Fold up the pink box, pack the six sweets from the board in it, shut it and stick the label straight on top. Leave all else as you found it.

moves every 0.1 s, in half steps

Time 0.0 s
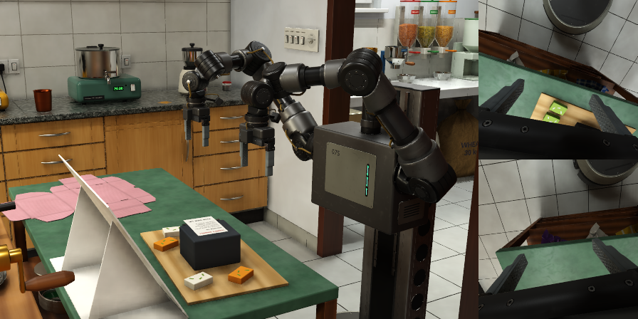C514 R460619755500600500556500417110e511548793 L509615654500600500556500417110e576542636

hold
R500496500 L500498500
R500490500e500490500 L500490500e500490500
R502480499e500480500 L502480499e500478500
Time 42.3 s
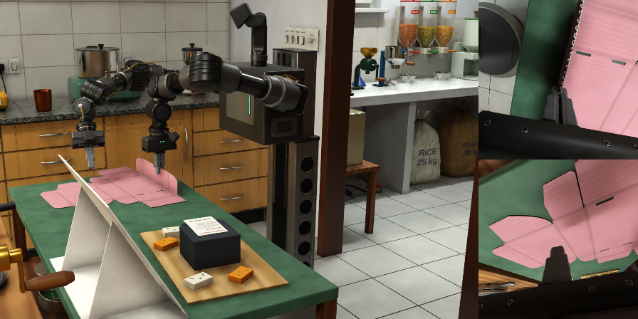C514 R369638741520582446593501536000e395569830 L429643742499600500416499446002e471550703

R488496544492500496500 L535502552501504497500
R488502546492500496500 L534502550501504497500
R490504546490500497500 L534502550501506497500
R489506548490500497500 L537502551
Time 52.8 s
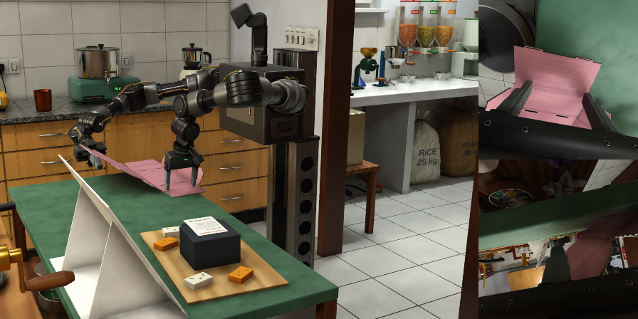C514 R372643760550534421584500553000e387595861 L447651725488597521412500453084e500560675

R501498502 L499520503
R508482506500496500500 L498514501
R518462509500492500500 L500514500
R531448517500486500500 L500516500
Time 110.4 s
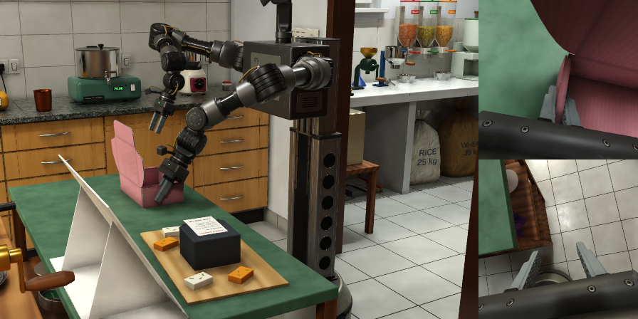C514 R411626832463591479451500587060e413535895 L432649683449581472452500588009e518557690

L496500421
L496500421
Re500500500 L495500424499502503500e513522494
L497502429
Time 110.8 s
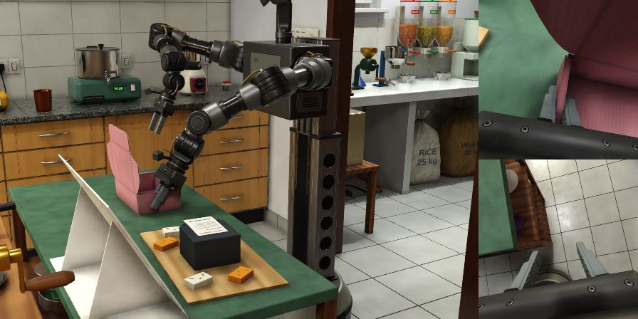C514 R411626832463591479451500587060e413535895 L431649667449581472452500588009e521560688

L498502439
L498500452498500501511
L499500473
L497498491499500503515
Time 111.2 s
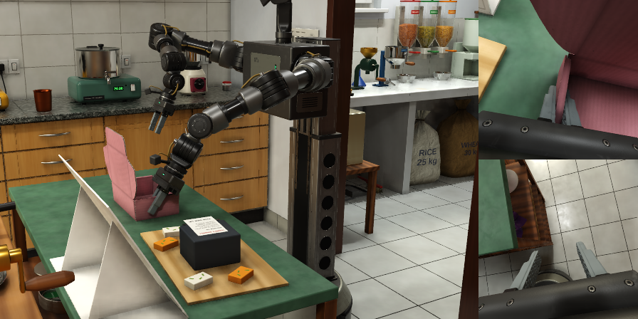C514 R411626832463591479451500587060e413535895 L431649658449581472452500588015e520562689

L500494500
L501488502500500500504
L506468506502500495500
L515448512505500490504
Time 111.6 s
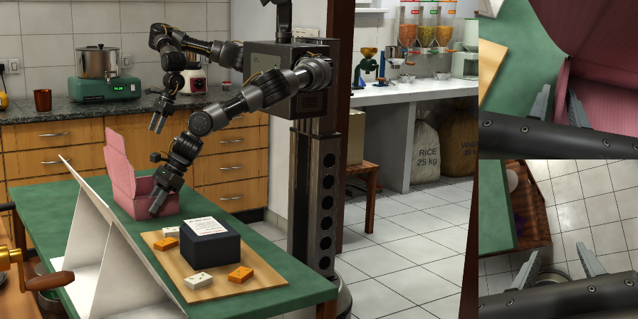C514 R411626832463591479451500587060e413535895 L431646658450582473452500588028e521560688

L522430516509500484500
L527428516511500482500
L518450511508500487500
hold
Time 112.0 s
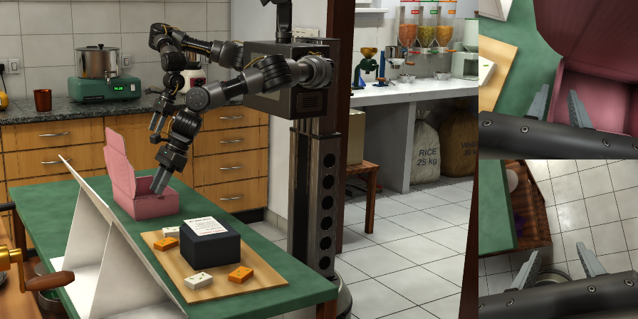C514 R411626832463591479451500587060e413535895 L436634660457588477452500588032e522550688

L502500499
hold
hold
hold
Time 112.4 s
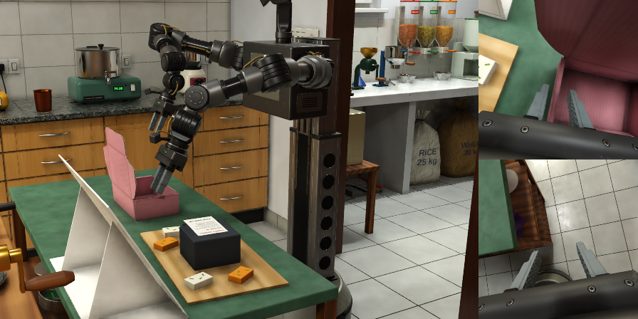C514 R411626832463591479451500587060e413535895 L436633660459588478452500588032e521549688

hold
R501500504 L501498502
R501498504
L502498499
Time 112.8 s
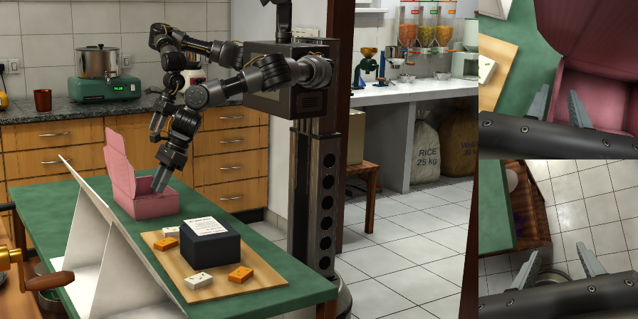C514 R411625833463591479451500587060e413535896 L436633661459588478452500588032e522549688

hold
hold
hold
L519474530500502500522
L538450561499504498500
